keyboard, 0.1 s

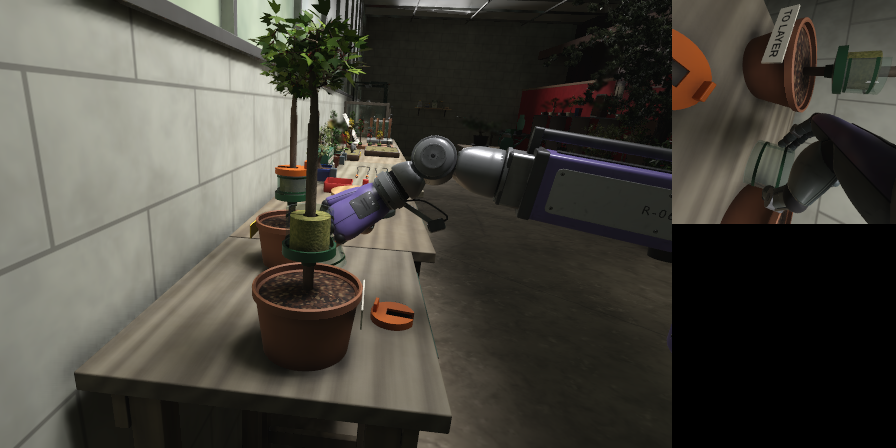R -2 236 642, -45 68 58, -71 13 -69, 56, tips 15 10 123, 24 79 123, 6 83 123, -8 29 64, -17 31 57. Base. Camera 1180, 2 29 96, 100 -5 0

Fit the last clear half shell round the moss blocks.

> d5 r5 s4 e3 l1 x15
